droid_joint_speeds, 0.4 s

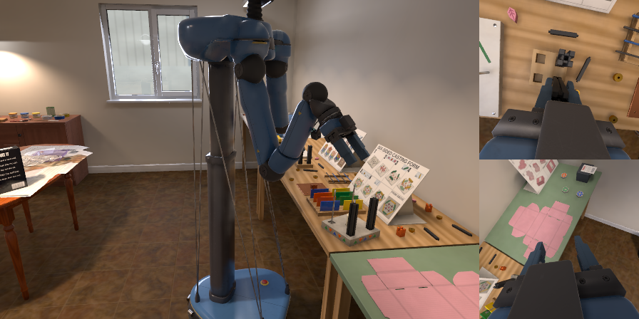R joints 30 15 143 0 -112 0, 463 -436 1257, 61 -35 -71, -50 -87 0, 60. L joints 87 22 73 18 -86 -65, 175 731 933, 32 13 -94, 38 -92 0, 28. Torso joints 815. Base. Camera 413 -1328 1523, -30 90 -31, 95 32 1

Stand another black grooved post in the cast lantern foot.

[-0.01, 0.00, 0.00, -0.01, 0.00, 0.00, 0.36, -0.02, 0.10, 0.60, 0.03, -0.65, 0.22, 0.87, 0.000, 0.000, 0.000, 0.000]
